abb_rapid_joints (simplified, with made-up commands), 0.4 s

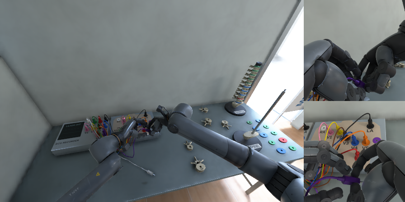R joints 41 40 -50 106 58 -60 75, 553 30 146, -34 61 -71, 92 9 -37, 1, tips 17 34 107, 25 57 108, 6 45 63, -14 43 57. L joints 1 35 -34 121 5 -26 65, 544 50 176, 33 -68 -66, -90 -1 -44, 22, tips 17 -28 123, 25 -66 124, 6 -66 124, -13 -40 67. Torso joints 619. Base. Camera 137 3 668, 80 2 -61, 3 -100 0
T_ROB_R: MoveAbsJ [40.8,39.6,-50.1,105.8,58.4,-59.9,75.3], v10, fine, tool0;
T_ROB_R: g_MoveTo 0.8;
T_ROB_R: Set_thumb [16.6,33.9,106.8];
T_ROB_R: Set_index [24.9,57.2,107.8];
T_ROB_R: Set_middle [5.6,45.0,63.4];
T_ROB_R: Set_ring [-13.6,42.9,56.7];
T_ROB_L: MoveAbsJ [1.2,35.4,-34.0,120.6,5.2,-26.0,64.6], v10, fine, tool0;
T_ROB_L: g_MoveTo 22.2;
T_ROB_L: Set_thumb [17.0,-27.5,123.4];
T_ROB_L: Set_index [25.3,-66.1,124.4];
T_ROB_L: Set_middle [5.6,-66.4,124.2];
T_ROB_L: Set_ring [-13.1,-40.2,66.8];
Set_torso [619.1];
Set_base [0.0,0.0,0.0];

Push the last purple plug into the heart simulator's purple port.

T_ROB_R: g_MoveTo 0.0;
T_ROB_R: Set_thumb [20.0,44.9,101.7];
T_ROB_R: Set_index [23.9,47.7,102.7];
T_ROB_R: Set_middle [5.6,45.1,63.3];
T_ROB_R: Set_ring [-13.5,43.0,56.7];
T_ROB_L: MoveAbsJ [1.4,33.8,-34.6,119.0,4.3,-25.5,64.2], v30, fine, tool0;
T_ROB_L: g_MoveTo 9.6;
T_ROB_L: Set_thumb [17.1,-34.3,123.4];
T_ROB_L: Set_index [25.0,-59.2,124.4];
T_ROB_L: Set_middle [5.6,-59.5,124.2];
T_ROB_L: Set_ring [-13.3,-40.2,66.6];
Set_base [-0.1,0.0,0.0];
